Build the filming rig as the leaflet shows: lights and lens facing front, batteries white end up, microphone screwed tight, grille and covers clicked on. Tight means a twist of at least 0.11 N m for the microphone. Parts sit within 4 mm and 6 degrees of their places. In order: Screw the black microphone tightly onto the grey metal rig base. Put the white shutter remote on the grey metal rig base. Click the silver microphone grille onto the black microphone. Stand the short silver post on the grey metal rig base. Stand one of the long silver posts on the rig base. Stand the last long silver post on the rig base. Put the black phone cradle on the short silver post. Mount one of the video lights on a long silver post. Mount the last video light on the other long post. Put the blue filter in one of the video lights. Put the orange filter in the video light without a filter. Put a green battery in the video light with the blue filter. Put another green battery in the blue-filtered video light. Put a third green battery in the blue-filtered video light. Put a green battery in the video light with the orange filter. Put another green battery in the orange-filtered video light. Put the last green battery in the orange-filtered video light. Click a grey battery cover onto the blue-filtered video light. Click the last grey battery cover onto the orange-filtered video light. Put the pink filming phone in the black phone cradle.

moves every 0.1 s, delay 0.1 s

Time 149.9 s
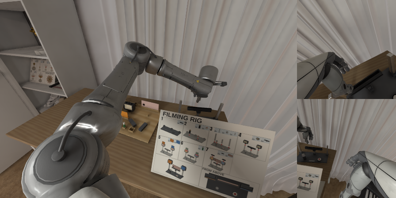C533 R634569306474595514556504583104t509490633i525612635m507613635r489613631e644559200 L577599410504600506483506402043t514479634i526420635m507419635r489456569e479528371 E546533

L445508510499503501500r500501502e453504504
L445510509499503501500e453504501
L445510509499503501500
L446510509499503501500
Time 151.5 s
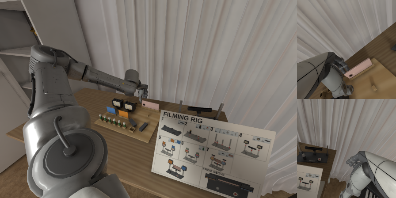C533 R635569306474595514556504583104t509490633i525612635m507613635r489613631e644559199 L490615428501600501464501407045t514480634i526419635m507419635r489457571e412531353 E546533

L452509508500502501500
L460509507
L473509504500501500500
L484508501
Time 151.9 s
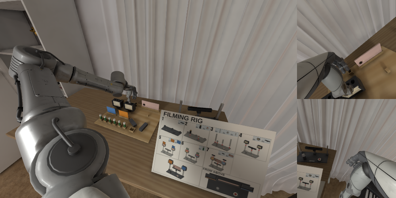C533 R635569306474595514556504583104t509490633i525612635m507613635r489613631e645559199 L469620432500600500461500408045t514480634i526419635m507419635r489457571e405530347 E546533

hold
L498501498
hold
hold
L501509498
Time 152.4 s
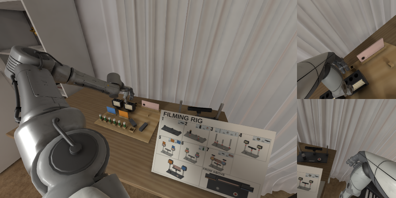C533 R635569306474595514556504583104t509490633i525612635m507613635r489613631e645559199 L466622433500600500461501408045t514480634i526419635m507419635r489457571e404530346 E546533

L500518499
L500520499
L500515498500500500500
L500508498
